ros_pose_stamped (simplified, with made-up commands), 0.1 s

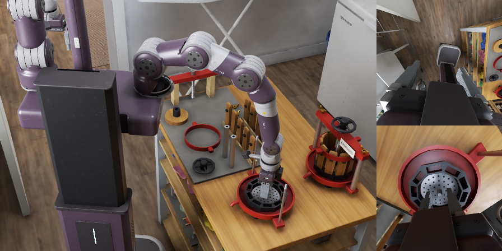R -26 -589 61, 0 -1 -100, -97 26 0, 38. L 345 225 386, 0 0 -100, 0 -100 0, 94. Base. Camera -1302 -405 1408, 77 6 -64, 8 -100 1
right_pose: {position: {x: -0.0265, y: -0.5887, z: 0.0611}, orientation: {x: 0.608, y: -0.794, z: 0.002, w: 0.003}}
right_gripper: {position: 0.0381}
left_pose: {position: {x: 0.3452, y: 0.2248, z: 0.3860}, orientation: {x: -1.000, y: 0.000, z: 0.000, w: 0.000}}
left_gripper: {position: 0.0940}
base: {forward: 0.0000, left: 0.0000, turn_left: 0.000}

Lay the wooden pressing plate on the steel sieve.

right_pose: {position: {x: -0.0269, y: -0.5888, z: 0.1060}, orientation: {x: 0.608, y: -0.794, z: 0.001, w: 0.003}}
left_pose: {position: {x: 0.3453, y: 0.2250, z: 0.3860}, orientation: {x: -1.000, y: 0.000, z: 0.001, w: 0.000}}
